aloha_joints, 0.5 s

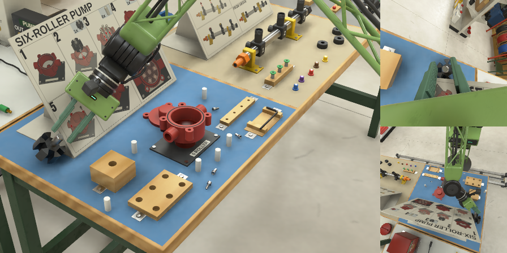R joints -8 45 97 79 46 -3, 943 296 83, 21 75 -63, 71 32 63, 30. Torso joints 586. Camera 178 902 795, 46 -66 -59, -82 -58 1
[-0.137, 0.787, 1.697, 1.383, 0.809, -0.053, 0.29, 0.586]

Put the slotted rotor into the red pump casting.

[-0.138, 0.822, 1.660, 1.377, 0.814, -0.052, 0.26, 0.586]
